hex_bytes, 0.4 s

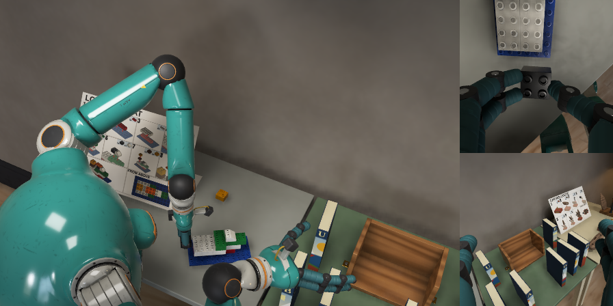R 239 903 691, 86 21 47, 47 4 -88, 126, tips 0 -75 146, 12 74 147, -12 74 147. L -53 1332 1056, 4 100 5, 13 4 -99, 25, tips 0 20 144, 12 -22 146, -12 -22 146. Base. Camera 1439, 4 68 73, 100 -6 0

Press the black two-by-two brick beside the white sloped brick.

800800800800800800000800800800800800800800800800BC46ED7BC800800800EB6800800800800800800800800800800800800
